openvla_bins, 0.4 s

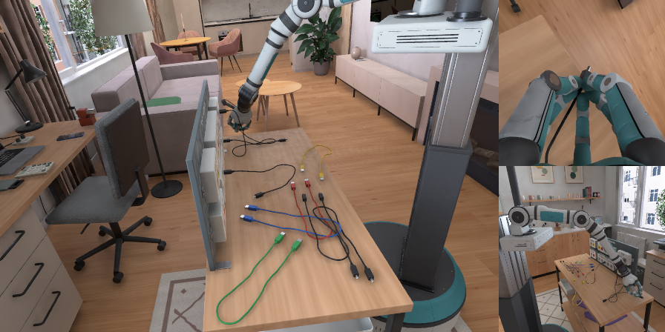R -59 -193 1502, -22 45 86, 96 -3 26, 10, tips 0 -13 146, 11 -4 145, 7 10 145, -7 12 146, -12 -6 146. Base. Camera 1410, -9 -87 -48

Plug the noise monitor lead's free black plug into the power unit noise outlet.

163 109 91 128 116 123 0 128 128 128 128 128 128 128 128 128 128 128 128 128 128 128 128 128 128
